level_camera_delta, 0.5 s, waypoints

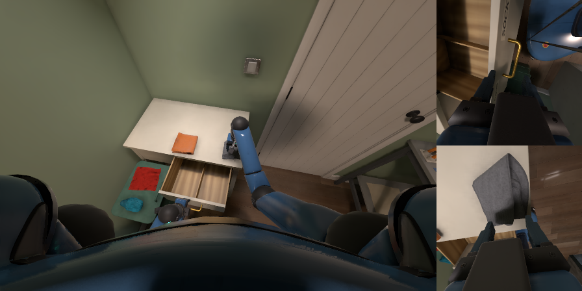R 94 724 422, 0 100 0, 98 1 -21, 68. L -170 813 130, 6 96 27, -20 28 -94, 59. Base. Head 1 58. Camera 1649, 0 85 53, 100 0 0

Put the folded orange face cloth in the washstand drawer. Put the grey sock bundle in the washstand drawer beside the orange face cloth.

R497502521501500500500 L493435568477477501514 B500500500
